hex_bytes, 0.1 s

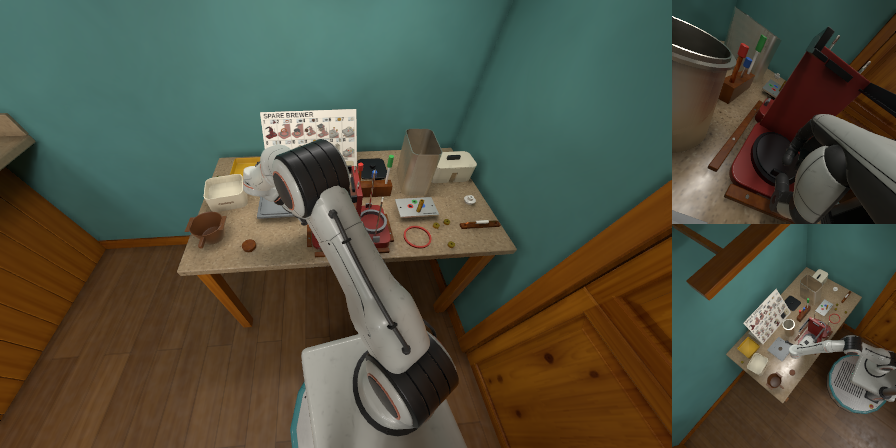R -67 730 605, 13 99 4, 99 -13 -4, 6, tips 24 47 154, 25 87 157, 9 62 104, -14 57 94, -31 56 84. Base. Camera 785, 0 77 64, 100 0 0

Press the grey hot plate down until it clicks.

7FF78678B7B47EF82EF54800800800800800800800800800800800800800800800800800800
